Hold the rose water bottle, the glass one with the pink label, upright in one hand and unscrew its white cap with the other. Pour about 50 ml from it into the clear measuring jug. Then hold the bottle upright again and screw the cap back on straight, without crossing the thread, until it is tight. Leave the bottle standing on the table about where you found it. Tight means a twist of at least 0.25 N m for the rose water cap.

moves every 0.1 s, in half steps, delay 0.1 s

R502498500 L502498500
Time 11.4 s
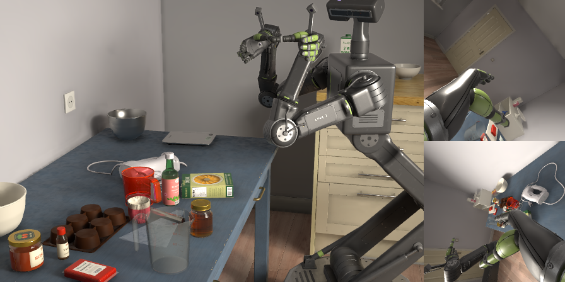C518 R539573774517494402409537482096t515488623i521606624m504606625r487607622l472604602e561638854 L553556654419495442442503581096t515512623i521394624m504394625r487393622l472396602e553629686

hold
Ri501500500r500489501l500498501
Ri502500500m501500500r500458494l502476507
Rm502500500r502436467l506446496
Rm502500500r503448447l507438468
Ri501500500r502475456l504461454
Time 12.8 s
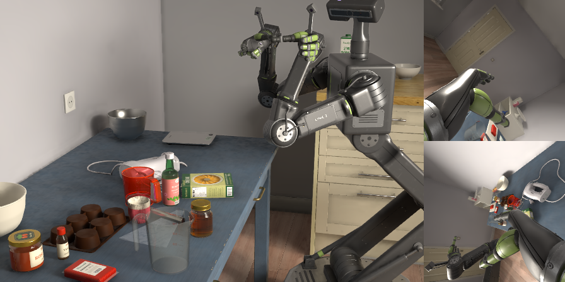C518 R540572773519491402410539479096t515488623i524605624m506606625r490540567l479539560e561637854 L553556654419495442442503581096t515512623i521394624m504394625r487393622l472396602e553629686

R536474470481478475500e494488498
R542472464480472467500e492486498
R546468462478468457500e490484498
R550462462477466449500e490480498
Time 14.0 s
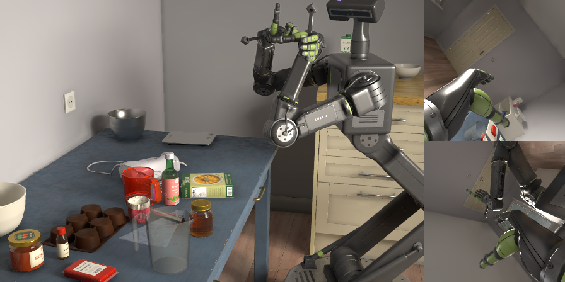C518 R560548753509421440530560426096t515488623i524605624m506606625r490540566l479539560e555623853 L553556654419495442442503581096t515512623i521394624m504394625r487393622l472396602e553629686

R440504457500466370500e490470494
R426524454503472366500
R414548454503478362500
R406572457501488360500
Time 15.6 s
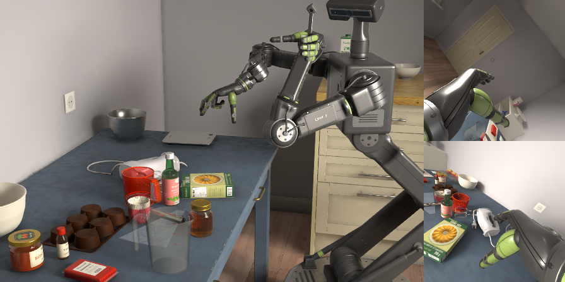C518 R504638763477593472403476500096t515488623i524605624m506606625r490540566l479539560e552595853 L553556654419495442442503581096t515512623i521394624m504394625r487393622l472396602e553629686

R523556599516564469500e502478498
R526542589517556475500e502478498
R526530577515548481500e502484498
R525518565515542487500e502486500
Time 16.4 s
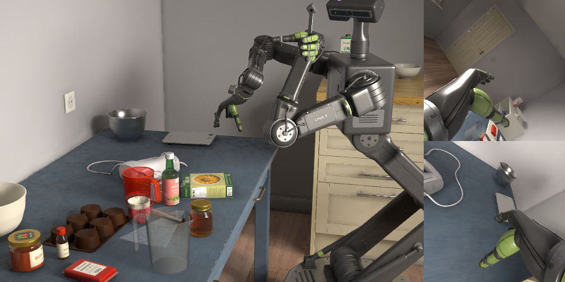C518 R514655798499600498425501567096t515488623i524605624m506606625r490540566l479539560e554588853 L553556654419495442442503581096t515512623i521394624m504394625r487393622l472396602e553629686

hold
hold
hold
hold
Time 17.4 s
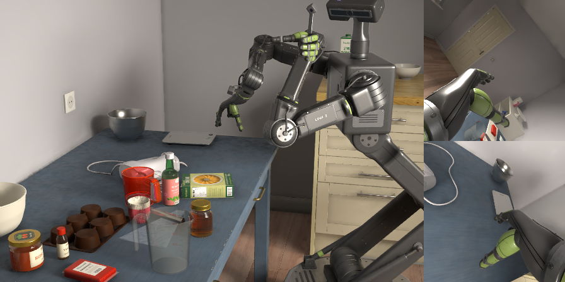C518 R515655799500600500427500569096t515488623i524605624m506606625r490540566l479539560e554588853 L553556654419495442442503581096t515512623i521394624m504394625r487393622l472396602e553629686

L484514503502502498500
L466528508502502496500
L449540511504504494500
L437550515504506492500
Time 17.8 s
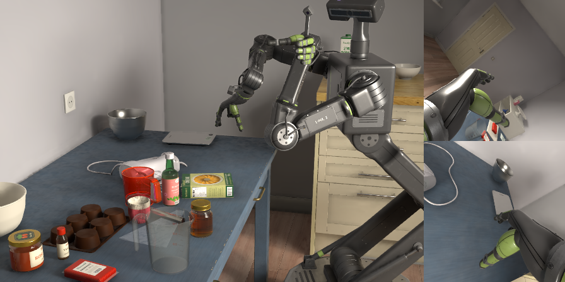C518 R515655799500600500427500569096t515488623i524605624m506606625r490540566l479539560e554588853 L550558655418497442442503582096t515512623i521394624m504394625r487393622l472396602e554634687

L431558517504506490500e527558515
L427562518506506490500e527554513
L427564518506506490500
L431566519506506490500
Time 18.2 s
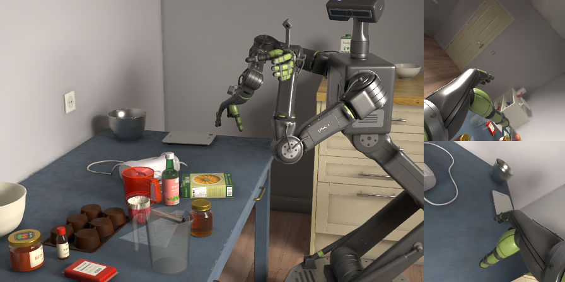C518 R515655799500600500427500569096t515488623i524605624m506606625r490540566l479539560e554588853 L533573659416505446446504584096t515512623i521394624m504394625r487393622l472396602e560646691

R502498500 L433566521507506488500
L433566523505506488500
L435568525506506490500e523530515
L437570525506508490500
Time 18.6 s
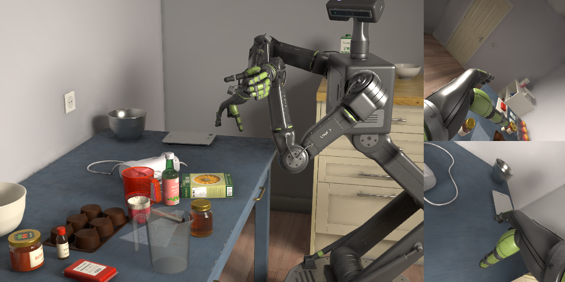C518 R515655799500600500427500569096t515488623i524605624m506606625r490540566l479539560e554588853 L517588663415514450450504586096t515512623i521394624m504394625r487393622l472396602e565655697

L439572525507508488500
L443572527507506488500
L444572529507506488500
L444576531507508488500e513514517
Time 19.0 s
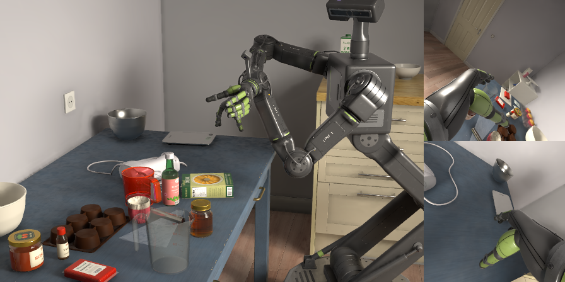C518 R515655799500600500427500569096t515488623i524605624m506606625r490540566l479539560e554588853 L503605669414523454454504589096t515512623i521394624m504394625r487393622l472396602e570660701

L448576529507508488500e511512515
L452578532509508488500e509510518
L454576534509508488500
L456578536507508488500
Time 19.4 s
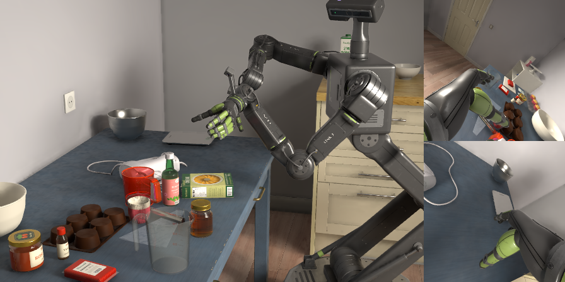C518 R515655799500600500427500569096t515488623i524605624m506606625r490540566l479539560e554588853 L492622676414533461459503591096t515512623i521394624m504394625r487393622l472396602e572663705

L460582538507508488500e504502498
L464580536507508488500e500500494
L470576535507506488500e502502508
L476566533507506488500e500500510
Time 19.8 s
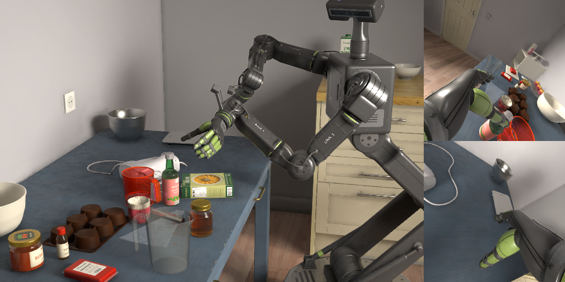C518 R515655799500600500427500569096t515488623i524605624m506606625r490540566l479539560e554587853 L482641685416543467464502593096t515512623i521394624m504394625r487393622l472396602e574664706

L483550527506506490500e496496494
L489534517504504494500e497496490
L496520510
L500508504
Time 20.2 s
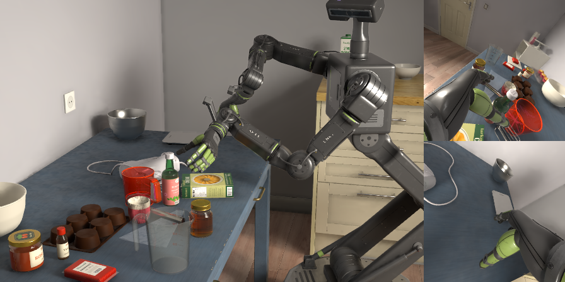C518 R515655799500600500427500569096t515488623i524605624m506606625r490540566l479539560e554587853 L478653691418549472467500595096t515512623i521394624m504394625r487393622l472396602e574664707

hold
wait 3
L502496498
hold
hold
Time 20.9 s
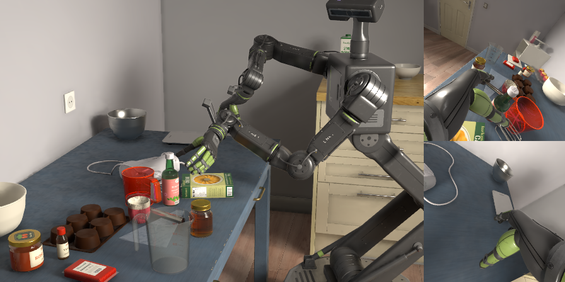C518 R515655799500600500427500569096t515488623i524605624m506606625r490540566l479539560e554588853 L478654691418550472468500595096t515512623i521394624m504394625r487393622l472396602e574664707

L502496500
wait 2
L498506498t500496501i500505501m500505500r500505500l500503502
L492516496
L482532491i500507501m500505500r500505500l500503502
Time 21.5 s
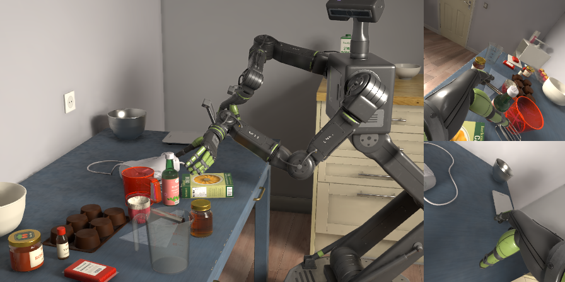C518 R515655799500600500427500569096t515488623i524605624m506606625r490540566l479539560e554588853 L477655691418550472468500595096t515510624i521397625m504396625r488396622l472397603e574664707

L475542489t500493500i500506500m500505500r500505500l500504502
L471546489t500494500i500505500m500505500r500505500
L471544489t500495500i500504500m500505500r500505500l500503502
L471536489t500495500i500505500m500505500r500505500
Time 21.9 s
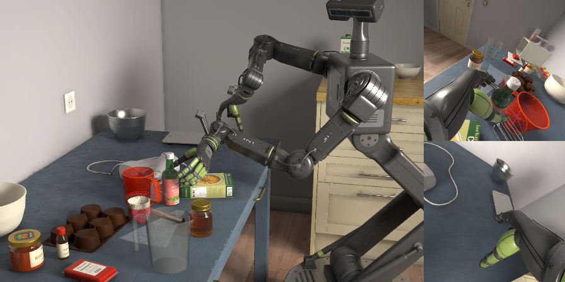C518 R515655799500600500427500569096t515488623i524605624m506606625r490540566l479539560e554588853 L472663689418550472468500595085t515503624i521405625m504402625r488402622l472401605e573663707

L473526489t500494500i500505500m500505500r500505500l500502501
L476518491t500494500i500504500m500505500r500505500l501505502
L482516493t500494500i500505500m500505500r500505500l500505502
L488510495t500494500i500505500m500505500r500505500
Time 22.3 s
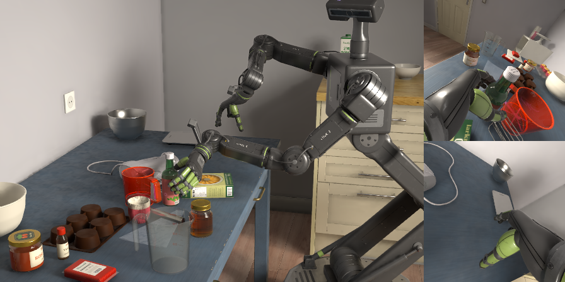C518 R515655799500600500427500569096t515488623i524605624m506606625r490540566l479539560e554588853 L465671687418549472468500595072t515497624i521410625m504409625r488408622l472406607e569660707

L492506496t499494500i500505500m500505500r500505500l500505501
Lt499495500i500505500m500505500r500505500l500507501
Lt500495500i500505500m500505500r500505500l500506500
Lt500495500i500505500m500505500r500505500l500505500
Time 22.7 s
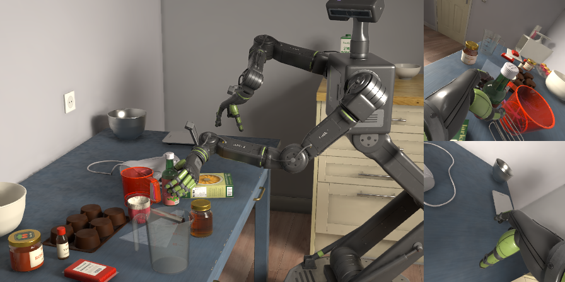C518 R515655799500600500427500569096t515488623i524605624m506606625r490540566l479539560e554588853 L463672686418550472468500595060t515490624i521417625m504415625r488415622l472414609e568658707

Lt500496500i500505500m500505500r500505500l500505500
Lt500496500i500505500m500505500r500505500l500506500
Lt500496500i500505500m500505500r500505500l500506500
Lt500496500i500505500m500505500r500505500l500505500
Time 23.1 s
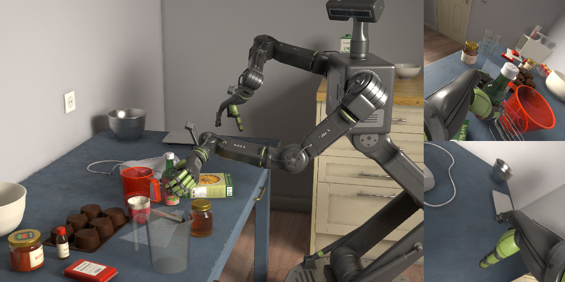C518 R515655799500600500427500569096t515488623i524605624m506606625r490540566l479539560e554588853 L463672686418550472468500595049t515486624i521423625m504421625r488421622l472421609e568658707

Lt500496500i500505500m500505500r500505500l500506500
Lt500496500i500505500m500505500r500505500l500506500
Lt500501500i500505500m500505500r499500500l500505500
Li500505500m500505500r500499500l500505500
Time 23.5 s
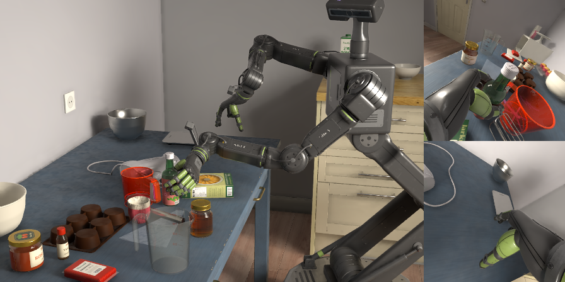C518 R515655799500600500427500569096t515488623i524605624m506606625r490540566l479539560e554588853 L463672686418550472468500595041t515484624i521429625m504427625r488424622l472428609e568658707

Li500505500m499500500l500501500
Li500505500m500499500
Li500506500
Lt500497500i500501500m500501500
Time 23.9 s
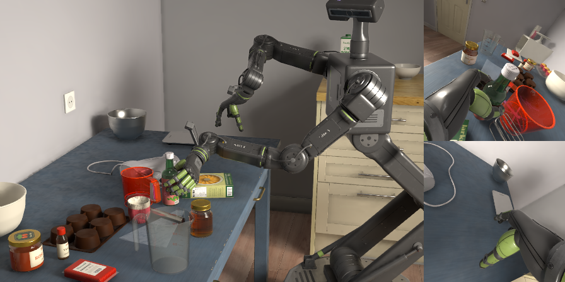C518 R515655799500600500427500569096t515488623i524605624m506606625r490540566l479539560e554588853 L463672686418550472468500595040t515486624i521434626m504428626r488423622l472429609e568658707

Lt501481497i500508497m500506498r500502500l500501500
Lt503464491i499516494m500510497r500504499l501502500
R502490498e500494498 L502492500t504455484i499523491m500512496r500506499l501503500e498492496
R502478498e500480498 L502478500t504458485r500506499e498478496
